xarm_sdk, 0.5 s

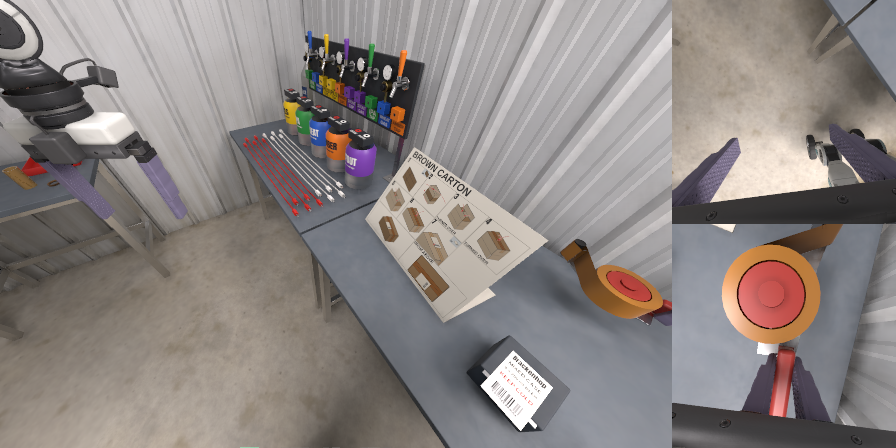R 348 -716 881, 14 11 -98, 61 -79 -1, 22. L 460 359 1083, 0 1 -100, 0 -100 -1, 128. Base. Head 0 46. Camera 151 -1 1363, 70 0 -72, 0 -100 0
right.set_servo_cartesian([347.9, -715.9, 881.5, -179.6, -10.1, 37.3])
right.set_gripper_position(145)
left.set_servo_cartesian([459.7, 359.2, 1083.3, -179.7, 0.0, 0.3])
left.set_gripper_position(848)
base.move(0.0, 0.0, 0.0)
head.move(-0.1, 45.7)

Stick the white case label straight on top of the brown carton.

right.set_servo_cartesian([347.8, -715.2, 798.2, -179.8, -10.5, 37.5])
right.set_gripper_position(0)
left.set_servo_cartesian([459.2, 359.8, 1083.2, -179.7, 0.0, 0.3])
left.set_gripper_position(850)
